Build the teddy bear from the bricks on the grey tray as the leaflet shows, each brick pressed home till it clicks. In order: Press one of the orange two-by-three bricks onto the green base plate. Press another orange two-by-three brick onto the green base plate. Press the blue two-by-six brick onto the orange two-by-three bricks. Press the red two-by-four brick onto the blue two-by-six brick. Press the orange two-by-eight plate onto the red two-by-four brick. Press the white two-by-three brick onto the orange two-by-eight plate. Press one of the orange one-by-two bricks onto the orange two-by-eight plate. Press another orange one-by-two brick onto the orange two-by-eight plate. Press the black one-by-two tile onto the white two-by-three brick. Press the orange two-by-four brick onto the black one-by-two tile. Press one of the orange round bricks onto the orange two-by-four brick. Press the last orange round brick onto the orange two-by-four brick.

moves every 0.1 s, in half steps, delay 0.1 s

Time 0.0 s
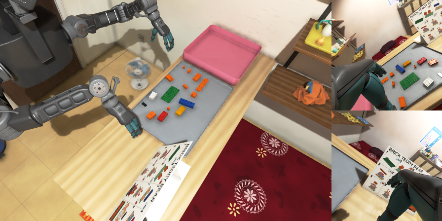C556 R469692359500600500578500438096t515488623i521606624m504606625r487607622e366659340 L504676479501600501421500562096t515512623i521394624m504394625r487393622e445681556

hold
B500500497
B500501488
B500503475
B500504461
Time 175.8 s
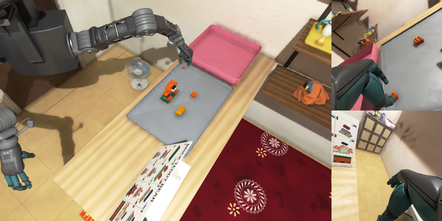C556 R381692308500600500519500402096t515488623i521606624m504606625r487607622e291659361 L547735506500600501408500540020t515478624i516429626m506456574r490460566e484633460

hold
L496506500
L492516504
L490524506
L494528504
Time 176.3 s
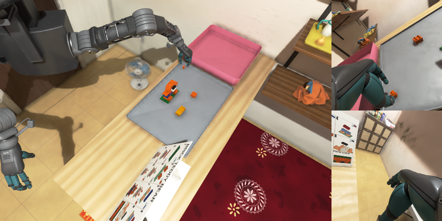C556 R382692308500600500519500402096t515488623i521606624m504606625r487607622e291659361 L546737506500600501408500540020t515478624i516429626m506456574r490460566e484634461

L498526500
L502522500
L500516500
hold
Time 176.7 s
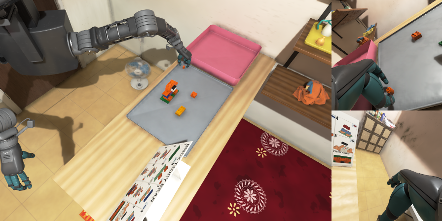C556 R382692308500600500519500402096t515488623i521606624m504606625r487607622e291659361 L546742507500600501408500540020t515478624i516429626m506456574r490460566e486636462

hold
hold
Lt500494500i499506500
hold
Li500506500
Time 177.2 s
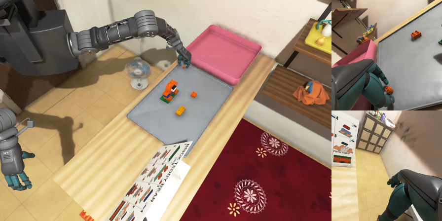C556 R382692308500600500519500402096t515488623i521606624m504606625r487607622e291659361 L546742507500600501408500540017t515475624i515431626m506456574r490460566e486637463

Lt500495500i500507500
Lt500496500i501507500
Lt500496500i501507500
Lt500496500i501506499
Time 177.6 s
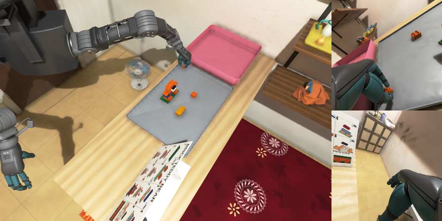C556 R382692308500600500519500402096t515488623i521606624m504606625r487607622e291659361 L546742507500600501408500540006t515469624i516439626m506456574r490460566e486637463

Lt500496500i500502499
Lt500496499i500506498
Lt501490496i502512496m500500497r500500498
Lt502484494i503517494r500500497
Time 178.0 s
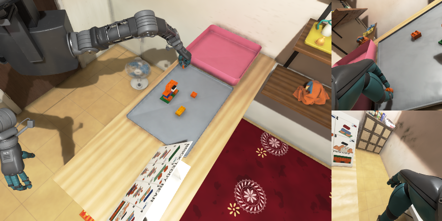C556 R382692308500600500519500402096t515488623i521606624m504606625r487607622e291659361 L546742507500600501408500540004t515468625i516442625m506456574r490460566e486637463

Lt502483494i503516494m500500497
L500502500m500500497r500500497
Lt501489497i501510497m501500497r500500497
Lt501491497i501508497m501500497
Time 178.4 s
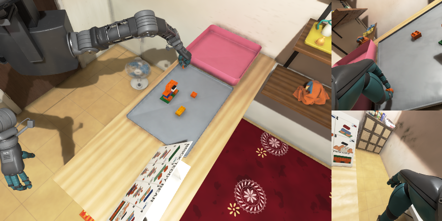C556 R382692308500600500519500402096t515488623i521606624m504606625r487607622e291659361 L546742507500600501408500540001t515466624i517444625m506456570r490460562e486637463

Lt501489497i501510496m500500497r500499497
Lt501488496i502512495m500500497
Lt501486496i502514495m500500497r500499497
L500500500t502484495i503515494m500500497
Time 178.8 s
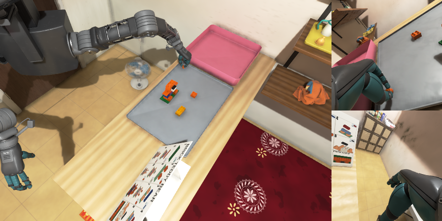C556 R382692308500600500519500402096t515488623i521606624m504606625r487607622e291659361 L546742506500600501408500540002t515466624i516444625m506456566r490459558e486637463

L500494500m500500497r500499498
L500488500m500499498
L500482500t501493498i501507498r500499499
L500474500t501493498i501508497r500499500
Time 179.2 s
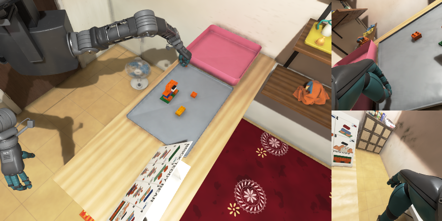C556 R381692308500600500519500402096t515488623i521606624m504606625r487607622e291659361 L546741506500600501408500540000t516460622i518450623m507455563r490458556e486636462

L500468500t499502502i498494502m500501511r500502510
L500470500t500499500i499499500
Lt500501501i498494501r500502508
Li499497501
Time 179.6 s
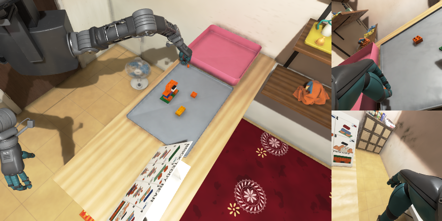C556 R382692308500600500519500402096t515488623i521606624m504606625r487607622e291659361 L546735506500600501408500540000t515461623i517448624m507456573r490460565e484634460

Lt500501501
hold
hold
L508502496510488498500t500507500i499493500
L516504494522474495500t500512500i499488500
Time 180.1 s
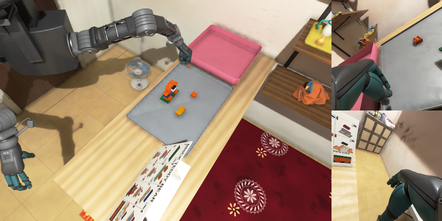C556 R382692308500600500519500402096t515488623i521606624m504606625r487607622e291659361 L546735507500600501408500539000t515462624i516444626m507456574r490460566e484634460

L520506490528466495500
L520508490530466495500t500507500
L520508492530468495500
L520506492530468495500i500499500
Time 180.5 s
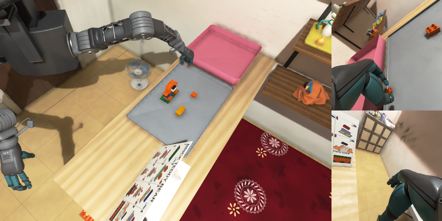C556 R381692308500600500519500402096t515488623i521606624m504606625r487607622e291659361 L550736506501598520402497518015t515474624i515433626m507456574r490460566e482631451

L522506491528466493500
L520506490526468493500
L512506494518480498500
hold
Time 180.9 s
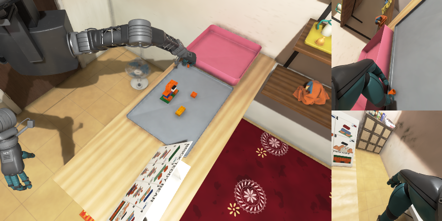C556 R382692308500600500519500402096t515488623i521606624m504606625r487607622e291659361 L554737505498593538400500495016t515475624i515432626m507456574r490460566e480634441

hold
hold
hold
L496512508500514500500e506522488
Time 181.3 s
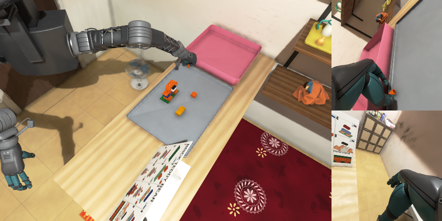C556 R382692308500600500519500402096t515488623i521606624m504606625r487607622e291659361 L554738505497592539400499494016t515475624i515432626m507456574r490460566e480635440

L492522516500524500500e514542486
L492530520500520500500e516544492
L498528514e514532504
L500526512e510524504
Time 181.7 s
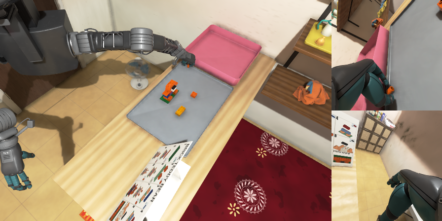C556 R381692308500600500519500402096t515488623i521606624m504606625r487607622e291659361 L553742508502592539400499506016t515475624i515432626m507456574r490460566e482641438

L502520508e508518506
L500514506e504510502
L500508502e502506500
L500504500e500502498
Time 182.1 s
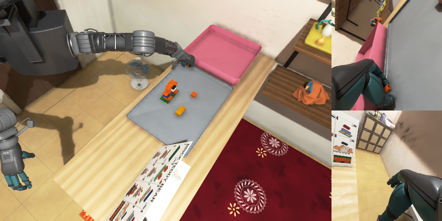C556 R381692308500600500519500402096t515488623i521606624m504606625r487607622e291659361 L553745509502592539400500506016t515475624i515432625m507456574r490460566e484645439

Le500500502
hold
L498504500500500500500
Li499498500
hold
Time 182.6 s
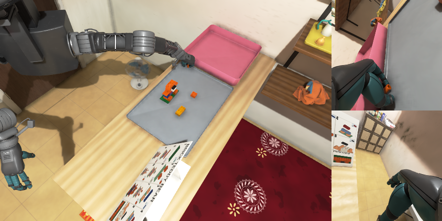C556 R382692308500600500519500402096t515488623i521606624m504606625r487607622e291659361 L553745509502592539400500506016t515475624i515433625m507456574r490460566e484645439

Lt500495500i500504500
hold
Lt501495500i501505500
Lt501494500i501506500
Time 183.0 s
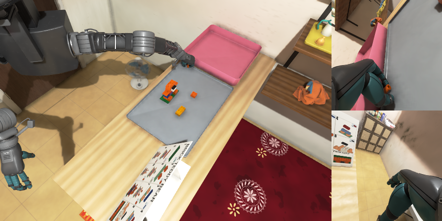C556 R382692308500600500519500402096t515488623i521606624m504606625r487607622e291659361 L553745509502592539400500506013t514473625i515433626m507456574r490460566e484645439

Li501506500
Lt501495500i501507500
Lt500495500i501509499
Lt500495500
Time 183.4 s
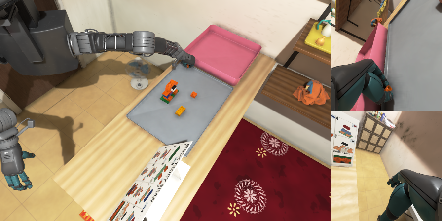C556 R382692308500600500519500402096t515488623i521606624m504606625r487607622e291659361 L554745509503592539400500506006t515467625i515436627m507456574r490460566e484645439

Lt500496499i501510498
Lt501492497i502513496m500500497r500500497
Lt501490496i503515495
Lt501489496i503516495m500500497r500500497
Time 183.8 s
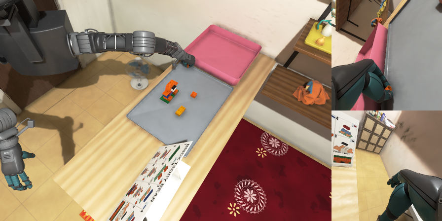C556 R382692308500600500519500402096t515488623i521606624m504606625r487607622e291659361 L554745509503592539400500506003t515465625i515438627m507456573r490460565e484645439

Lm500500497r500500497
Li502514496m500500497
Lm500500497r500500497
hold
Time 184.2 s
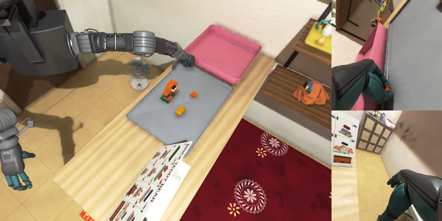C556 R382692308500600500519500402096t515488623i521606624m504606625r487607622e291659361 L554745509503592539400500506002t515464624i516439627m507456569r490460561e484645439

Lm500500497r500499497
L496504500
L496500500
L496494498t501490497m500500497r500499498
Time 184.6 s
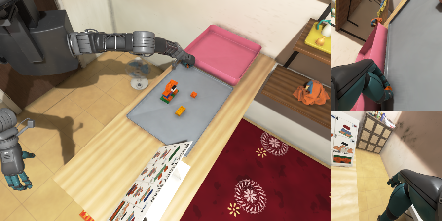C556 R382692308500600500519500402096t515488623i521606624m504606625r487607622e291659361 L554745509503592539400500506002t515464624i515439627m507456566r490459558e484645439

L498488494
L500480490t501492498i502511497m500499498r500499499
L500472488t500495499i501507498m500500501r500499501
L500470488m500500502r500500502
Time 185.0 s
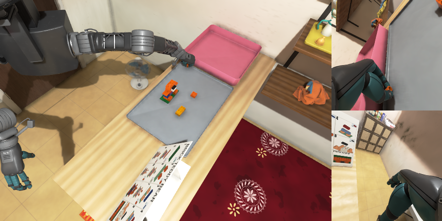C556 R382692308500600500519500402096t515488623i521606624m504606625r487607622e291659361 L553742508502592539400500506003t515466625i516440627m507455563r490458556e483643438

L500480492t501493498m500501503r500501503
hold
L500498500
hold
